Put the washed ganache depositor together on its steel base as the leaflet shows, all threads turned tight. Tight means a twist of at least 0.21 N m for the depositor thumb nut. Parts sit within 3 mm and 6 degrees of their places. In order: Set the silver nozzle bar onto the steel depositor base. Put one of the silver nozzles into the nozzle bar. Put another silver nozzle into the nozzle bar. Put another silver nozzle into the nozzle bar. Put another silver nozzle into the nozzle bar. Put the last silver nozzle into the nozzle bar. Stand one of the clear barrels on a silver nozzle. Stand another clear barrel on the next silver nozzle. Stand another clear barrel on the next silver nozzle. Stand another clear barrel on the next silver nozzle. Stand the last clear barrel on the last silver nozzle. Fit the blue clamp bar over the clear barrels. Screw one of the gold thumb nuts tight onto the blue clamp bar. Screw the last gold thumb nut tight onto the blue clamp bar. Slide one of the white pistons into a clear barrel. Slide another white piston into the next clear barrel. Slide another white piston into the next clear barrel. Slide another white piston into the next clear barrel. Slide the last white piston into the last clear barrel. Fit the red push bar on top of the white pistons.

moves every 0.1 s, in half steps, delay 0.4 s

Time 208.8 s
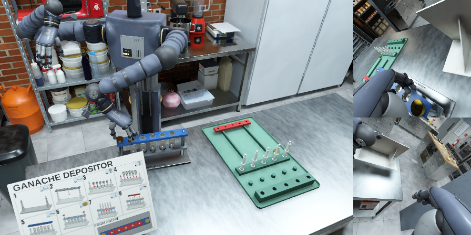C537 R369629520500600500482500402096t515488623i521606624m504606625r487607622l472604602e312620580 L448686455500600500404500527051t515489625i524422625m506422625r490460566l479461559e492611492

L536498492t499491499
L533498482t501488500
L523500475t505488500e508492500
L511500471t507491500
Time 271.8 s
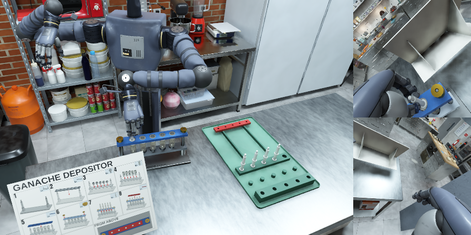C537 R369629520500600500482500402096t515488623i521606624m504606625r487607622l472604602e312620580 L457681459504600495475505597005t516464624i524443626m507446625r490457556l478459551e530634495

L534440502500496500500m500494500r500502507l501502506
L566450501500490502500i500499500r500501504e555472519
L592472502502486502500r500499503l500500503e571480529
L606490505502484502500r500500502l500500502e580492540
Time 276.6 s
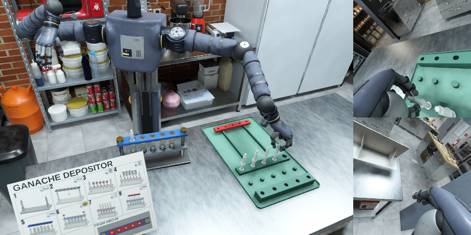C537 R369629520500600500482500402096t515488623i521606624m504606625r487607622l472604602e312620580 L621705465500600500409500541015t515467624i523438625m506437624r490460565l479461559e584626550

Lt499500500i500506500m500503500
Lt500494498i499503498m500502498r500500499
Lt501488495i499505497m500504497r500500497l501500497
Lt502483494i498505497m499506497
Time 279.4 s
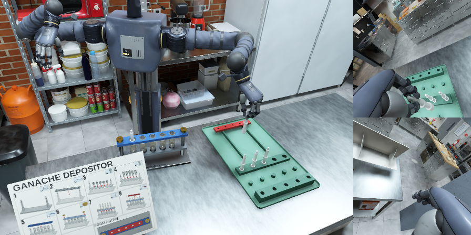C537 R369629520500600500482500402096t515488623i521606624m504606625r487607622l472604602e312620580 L574659464501600498435502576003t515462624i525445625m506444625r490458556l478459551e586619560

Re502500500 L392480499498528500500e485504447
L392484497498530502500e481502443
L392486499500530502500e477504437
L392490499500530500500e467508432
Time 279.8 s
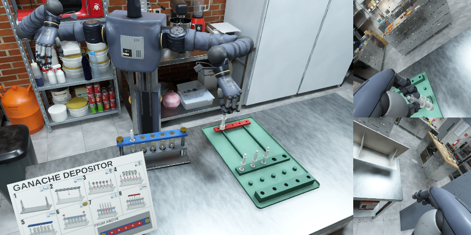C537 R369629520500600500482500402096t515488623i521606624m504606625r487607622l472604602e312620580 L550653464502600497453503588003t515462624i525445625m506444625r490458556l478459551e585622552

L392490497500528500500e461504428
L390494497500528500500e459502430
L390496499500530500500
L392498499500530502500
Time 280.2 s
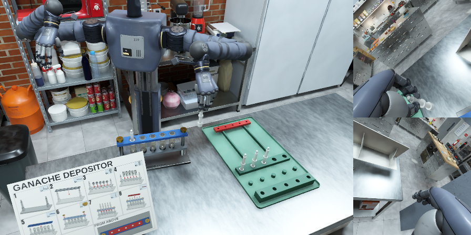C537 R369629520500600500482500402096t515488623i521606624m504606625r487607622l472604602e313620580 L526650464501600496474504597003t515462624i525445625m506444625r490458556l478459551e580623539

L392498499500528502500
L392500499500528500500
L394504497500528500500t502487495i497508497r500499499l500499500e439498443
L410526498500524502500
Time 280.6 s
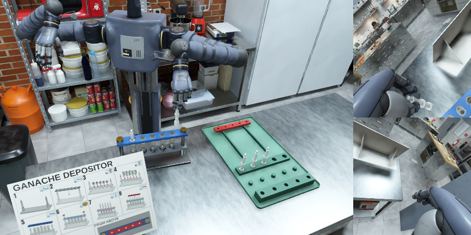C537 R369629520500600500482500402096t515488623i521606624m504606625r487607622l472604602e313621580 L502648463501600496496504600003t515462624i525445625m506444625r490458556l478459551e571624523

L432550501500520502500
L464564500
L490558500
L502536502
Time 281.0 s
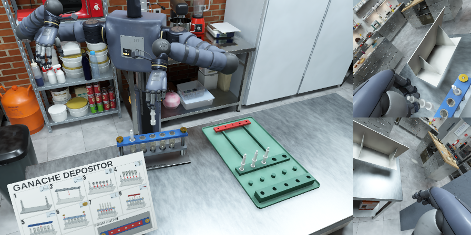C537 R369629520500600500482500402096t515488623i521606624m504606625r487607622l472604602e313620580 L478648462500600496518504598003t515462624i524445625m506444625r490458556l478459551e557624509

hold
hold
hold
L498512498500500498500
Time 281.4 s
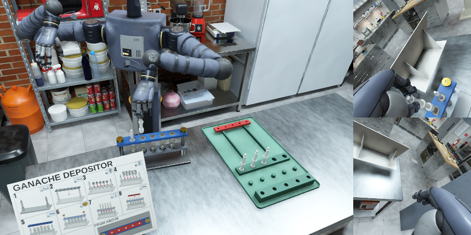C537 R369629520500600500482500402096t515488623i521606624m504606625r487607622l472604602e313620580 L468660462499600497527504596003t515462624i524445626m506444625r490457556l478458551e552630506

L500526498
L500524498500500498500
L500514500
L500512502
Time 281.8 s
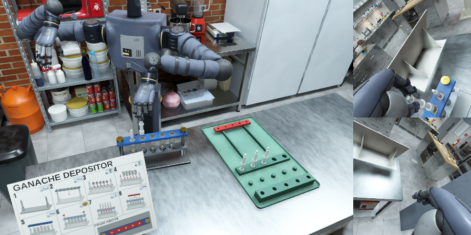C537 R369629520500600500482500402096t515488623i521606624m504606625r487607622l472604602e313620580 L468662463499600496526504596003t515463624i524445626m506444625r490457556l478458551e553631507

L500510502
L500508500
L500506500
hold
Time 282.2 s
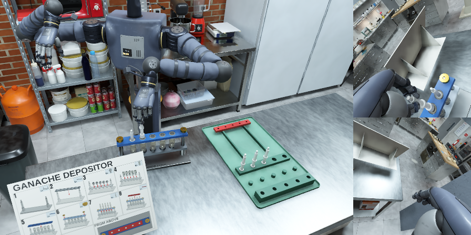C537 R369629520500600500482500402096t515488623i521606624m504606625r487607622l472604602e313620580 L468666462500600496527503596003t515463624i524445626m506444625r490457556l478458551e552633507

hold
L500500500
hold
L500502500
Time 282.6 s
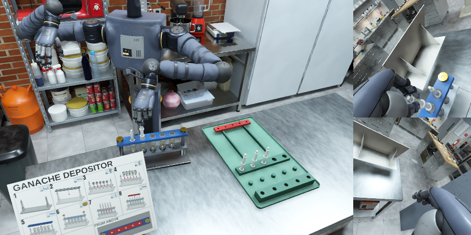C537 R369629520500600500482500402096t515488623i521606624m504606625r487607622l472604602e313620580 L468668462500600496527504596003t515463624i524445626m506444625r490457556l478458551e553634507

L500512500
L502522500
L502534500
L500542500
L500540500
L500534502
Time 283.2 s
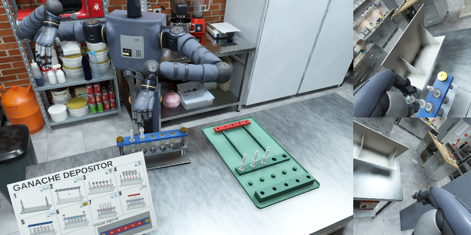C537 R369629520500600500482500402096t515488623i521606624m504606625r487607622l472604602e313620580 L468670462500600496527504596003t515463624i524444626m506444625r490457556l478458551e553634507

L500526502e502504502
L500516500
hold
Lt501488496m500507496
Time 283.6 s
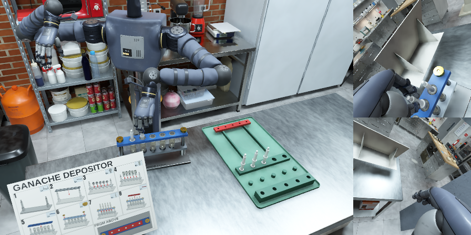C537 R369629520500600500482500402096t515488623i521606624m504606625r487607622l472604602e313620580 L468679462500600496527503596003t515462624i524444626m506444625r490457556l478458551e553638508

hold
hold
Lt500494498i499504499m500504499
Lt500499500i500499500m500500501
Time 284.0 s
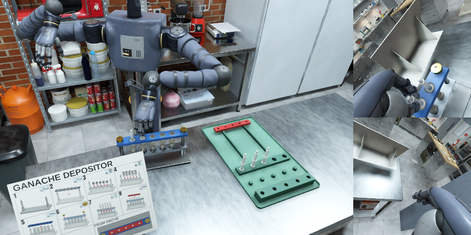C537 R369629520500600500482500402096t515488623i521606624m504606625r487607622l472604602e313621580 L468682462500600496527504596003t515463624i524445626m506444625r490457556l478458551e553639508

L500498500t500501500i500498500m500499500
L500496500t500502500i500497500m500497500
L500494500t500504499i500497499m500496499
L500490500t500508500i500491500m500492500r500501502l500501501
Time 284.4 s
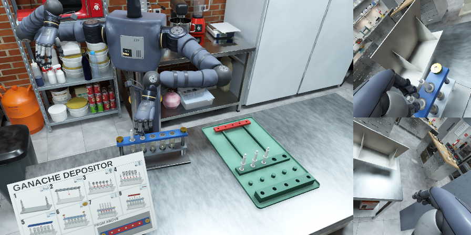C537 R369629520500600500482500402096t515488623i521606624m504606625r487607622l472604602e313621580 L468682462500600496527504596004t515463624i524444626m506443625r490457556l478458551e553639508

L500468500m500493500r501503503l501503503
L506444500r500502506l501501503
L534438502500498500500r500501504l500500505
L564448499500496500500t500501500l501501505
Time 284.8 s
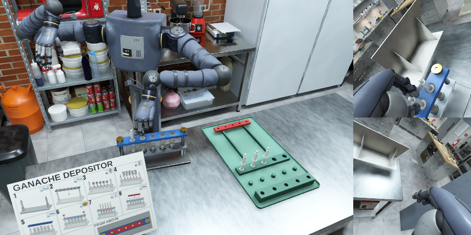C537 R369629520500600500482500402096t515488623i521606624m504606625r487607622l472604602e313621580 L468681462500600496527504596012t515467624i524440625m506439625r490457556l478458551e553639508

L590470498502494500500r500500502
L604490499502492500500r500500502l501501503
L610500497502492500500r500500502
L608500497502492500500r500500502
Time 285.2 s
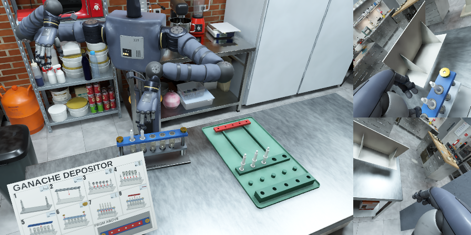C537 R368629520500600500482500402096t515488623i521606624m504606625r487607622l472604602e313621580 L473670462500600496526504597024t515473624i524433626m506433625r490460561l478460556e556635509

L606500499500492500500r500500502
L606502499500492500500r500500502
L608506497502490500500
L608506497502490500500
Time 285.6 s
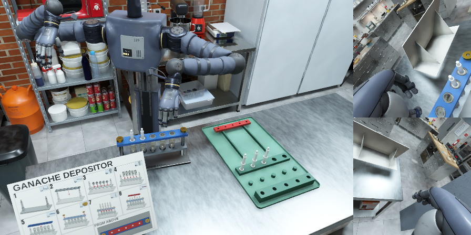C537 R369629520500600500482500402096t515488623i521606624m504606625r487607622l472604602e313621580 L496667462500600497520503598025t515473624i524433626m506433625r490460564l479461559e570631523

L606510497500492500500
L606512497500492500500
L606514499502492500500
L606516499500492500500
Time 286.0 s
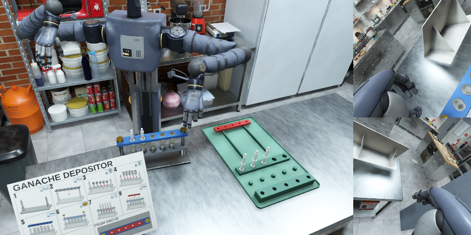C537 R369629520500600500482500402096t515488623i521606624m504606625r487607622l472604602e313621580 L519668461500600498513502599025t515473624i524433626m506433625r490460566l479461560e580626540

L606518497500492500500
L606520497500490500500
L604522497500490500500e505496524
Re500496504 L604522497500492500500e503500516
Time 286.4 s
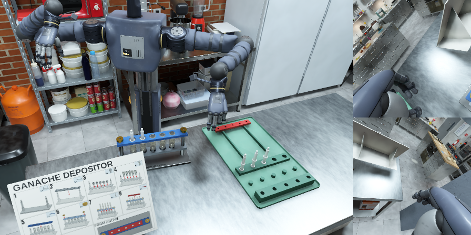C537 R369629520500600500482500402096t515488623i521606624m504606625r487607622l472604602e313621580 L543671461500600499507501600025t515473624i524433626m506433625r490460566l479461560e585622554

L604522497500492500500e502500510
L604524499502492498500
L604524499502492498500
L604522497500492500500
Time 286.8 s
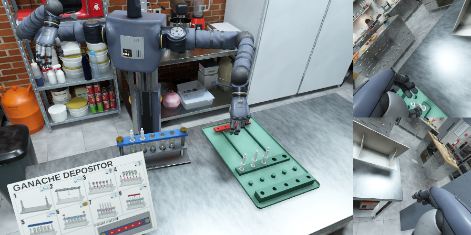C537 R369629520500600500482500402096t515488623i521606624m504606625r487607622l472604602e313621580 L566676460500600499501501600025t515473624i524433626m506433625r490460566l479461560e586619562

L602524497500492500500
L594528499500492498500
L562540499500494498500
L526546499
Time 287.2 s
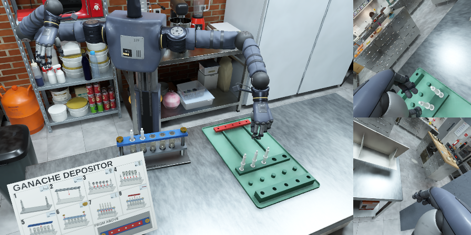C537 R369629520500600500482500402096t515488623i521606624m504606625r487607622l472604602e312620580 L590681460500600500495500600025t515473624i524433626m506433625r490460566l479461560e587619563

L506532500
hold
hold
hold
